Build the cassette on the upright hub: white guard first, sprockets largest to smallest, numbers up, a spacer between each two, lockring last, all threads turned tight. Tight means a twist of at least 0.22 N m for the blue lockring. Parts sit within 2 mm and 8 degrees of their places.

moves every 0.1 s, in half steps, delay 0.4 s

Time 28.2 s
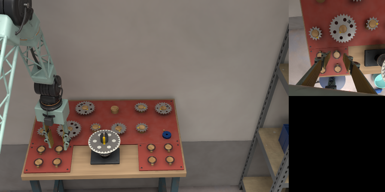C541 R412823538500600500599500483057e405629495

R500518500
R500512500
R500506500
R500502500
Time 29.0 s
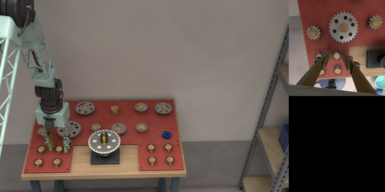C541 R412827538500600500599500483057e405632497

hold
hold
R500496500
R500486500
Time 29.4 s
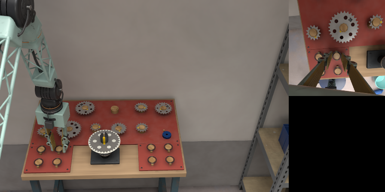C541 R412828538500600500599500483040e405632498

R504472499
R519452498
R536436495
R555426493
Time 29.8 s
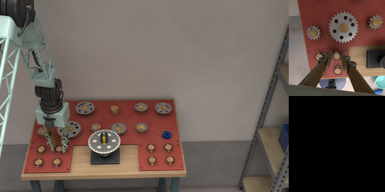C541 R412827538500600500599500483039e405632497

R569422492
R575422491
R577424491
R579428492
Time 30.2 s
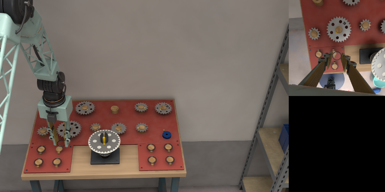C541 R417815537500600500599500483039e407625490

R584430490
R588440489
R592452488
R590478490
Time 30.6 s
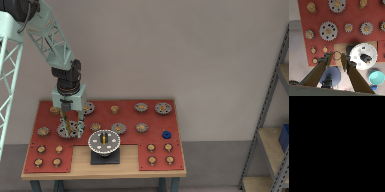C541 R434798535499600501599501483039e415615476

R581504492
R558534494
R534548495
R515542499
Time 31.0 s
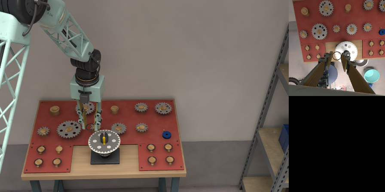C541 R453786533498600501599502483039e423609465

R504530501
R500514500
R500506500
hold
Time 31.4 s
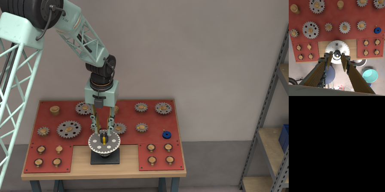C541 R464793531499600500599501483039e432613467

hold
hold
R498502500
R498506500
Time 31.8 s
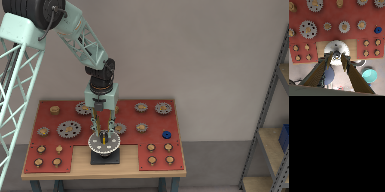C541 R465795531500600500599500483039e433615470

R500508500
R500510500
R500514500
R500516500
R500516500
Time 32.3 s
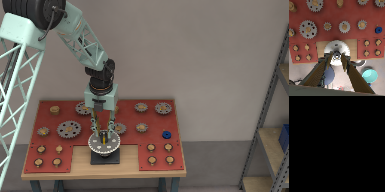C541 R464796531500600500599500483039e433616470

R500516500
R500518500
R500518500
R500516500
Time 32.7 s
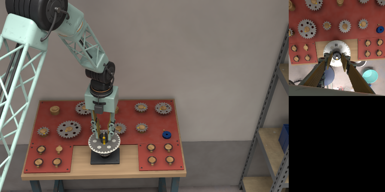C541 R464799531500600500599500483039e434617472

R500514500
R500510500
hold
hold
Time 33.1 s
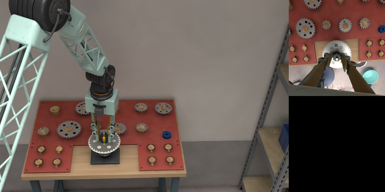C541 R464803531500600500599500483039e435619474

R500502500500500500515
hold
hold
hold
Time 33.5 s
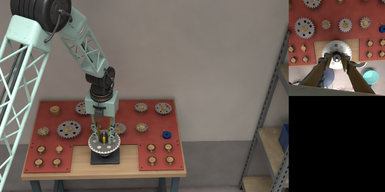C541 R464805531500600500599500483039e435620475

R500496500500500500540
R500484500500500500540
R498464500500500500540
R495442503500502500540
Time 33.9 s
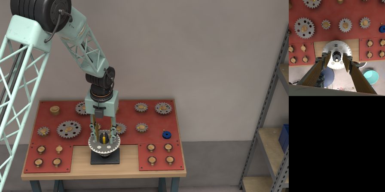C541 R465804531500600500599500483054e435620475

R485438511500502500540
R473448523500504500528
R454472537498506502500
R437496550498508502500
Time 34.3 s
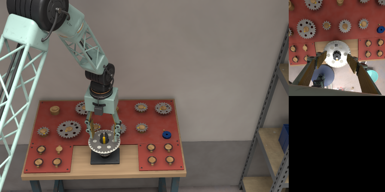C541 R464799531500600500599500483099e434618473

R427520559500510500500
R425536558500512500500
R428548555502512502500
R432556555502512502500
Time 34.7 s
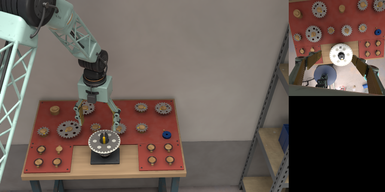C541 R457789537500600500598500479134e427613469

R432558554502510502500
R432558554504510501500
R437560550504510501500
R440562545504508503500
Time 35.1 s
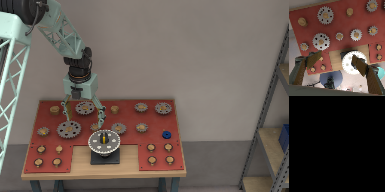C541 R441798550501600499595499470134e419619480

R451560539504506503500
R466554528
R480544516
R493534505
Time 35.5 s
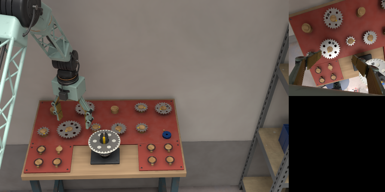C541 R426811562501600498593498463134e412629493

R500520500
R502508498502502500500
hold
R500500500
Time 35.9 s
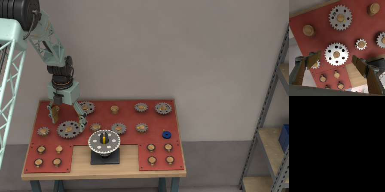C541 R419822567501600499592499461134e408638503

hold
R500502502
R500508502
R498512500
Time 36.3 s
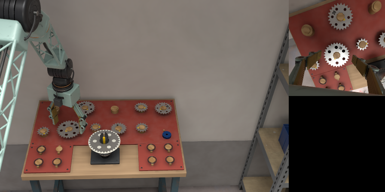C541 R420823567500600500592500460134e408640504

R498514500
R500510500
R500508500
R500504500500500500472
R500500500
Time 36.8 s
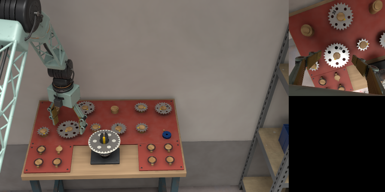C541 R419825567500600500592500460134e408641504

hold
hold
hold
hold
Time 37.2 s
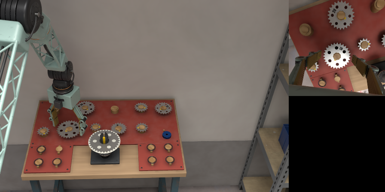C541 R419827567500600500592500460134e408642505

R500494500
R500482500
R509464494500498500500
R524448482500494500500
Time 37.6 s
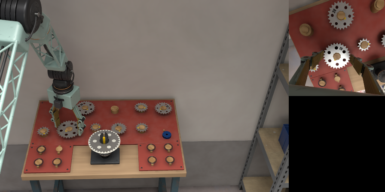C541 R419826567500600500592500460116e408642505

R539436469500486502500
R552432457500472502500
R563432452498464500500
R566434448498460500500
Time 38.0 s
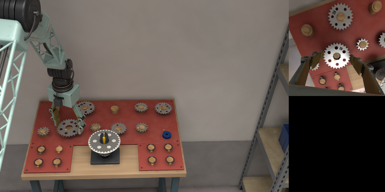C541 R420822566501600500592499461116e408639503

R568436448496458499500
R568440446496458499500
R570444445496460497500
R573450443496460497500
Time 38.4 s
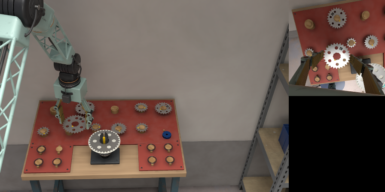C541 R431808558500600501598501479116e414627491

R573464443496462497500
R573484443496468497500
R563506454498478498500
R546526466498488498500
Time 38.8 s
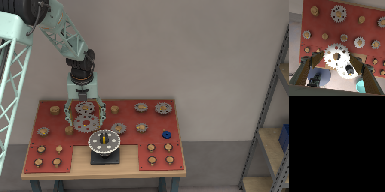C541 R446794546499600501599501511116e422617477

R527536479496496497500
R510532492
R502518500
R500508500
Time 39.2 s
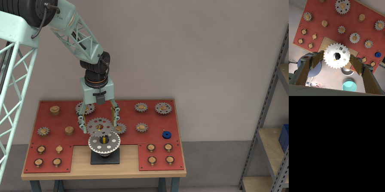C541 R461790534499600501594500535116e429613468

hold
hold
hold
R500500502
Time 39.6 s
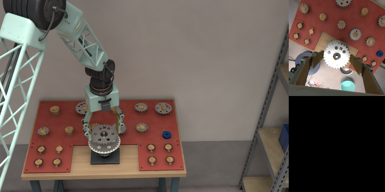C541 R465797531500600500593500537116e433616470

hold
R500504502
R500506500
R500510500
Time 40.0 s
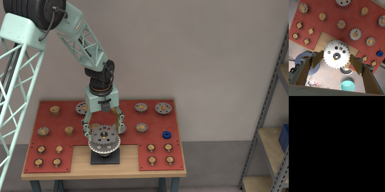C541 R465797531500600500593500537116e433616470

R500512500
R500516500
R500516500
R500518500
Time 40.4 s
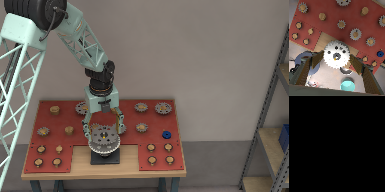C541 R464798531500600500593500537116e433617471

R500518500
R500518500
R500516500
R500512500
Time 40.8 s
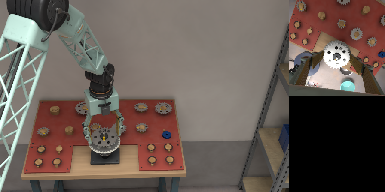C541 R464802531500600500593500537116e434618473

R500508500
hold
hold
R500502500500500500515
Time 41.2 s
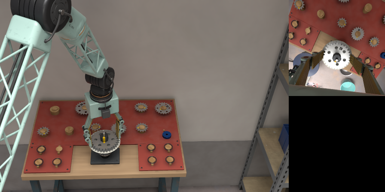C541 R464806531500600500593500537116e435621475

hold
hold
hold
R500498500
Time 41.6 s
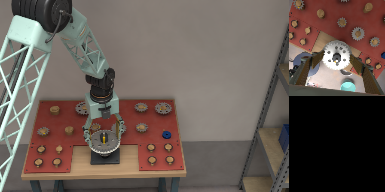C541 R464806531500600500593500537116e436621476

R500488500
R500474500500500500460
R502452500500500500460
R506438501500500500460
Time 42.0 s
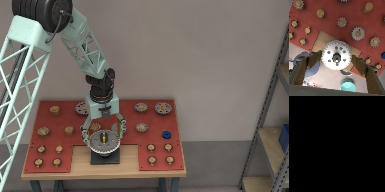C541 R464806531500600500593500537131e436621476

R518436504500502500500
R537448510500504500460
R561474512498504502460
R580500516498504502466
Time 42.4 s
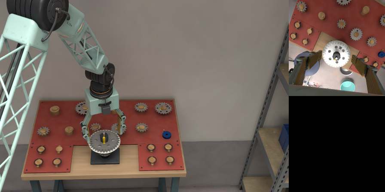C541 R465798531500600500593500537126e434618473

R590524518500506500500
R590540518500508498500
R588552518500508498500
R586560520500506498500
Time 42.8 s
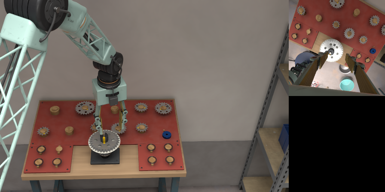C541 R475789533500600500594500534072e435614467

R584564517503506496500
R580564516503506496500
R575566513503506496500
R565566511
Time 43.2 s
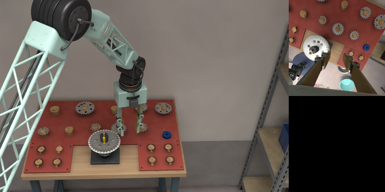C541 R494798537498600499596502529057e449624472

R547560510503502495500
R531552506501502494500
R516538503
R506528501
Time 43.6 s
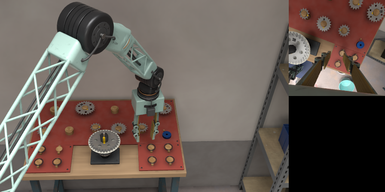C541 R511812541498600499597502525057e462638478

R500512500502500498500
hold
R500500498
hold
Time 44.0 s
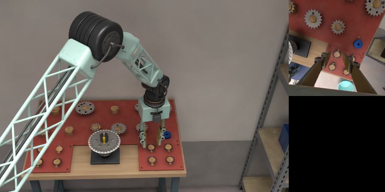C541 R517822542499600499597501524057e469648482

R502502500
R500508502
R500514502
R500518502
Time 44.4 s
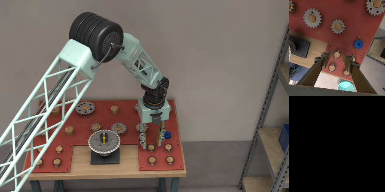C541 R517823542500600500597500524057e469648482

R500518500
R500514500
R500506500
hold
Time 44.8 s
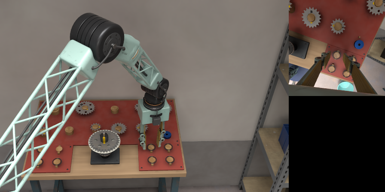C541 R517825542500600500597500524057e469649483

R500500500500500500473
hold
hold
hold
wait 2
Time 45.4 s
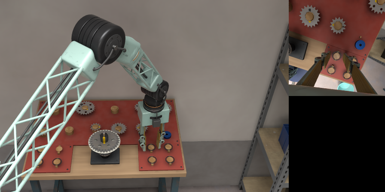C541 R517827542500600500597500524057e470651484

R500498500
R498488500
R496472499
R482450496
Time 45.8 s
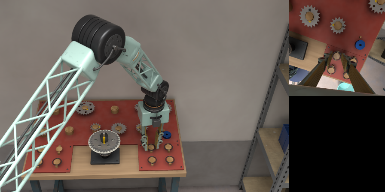C541 R517827542500600500597500524039e470651484

R465436493
R445424489
R432422484
R426422483
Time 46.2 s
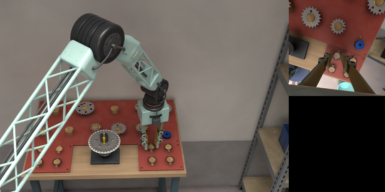C541 R516824542500600500597500524039e469649483

R424424484
R422426484
R420430484
R414438482
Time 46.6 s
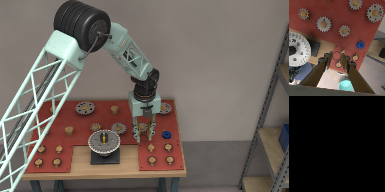C541 R505809540501600501597498524039e459634477

R410452482
R412478482
R422504484
R445532489
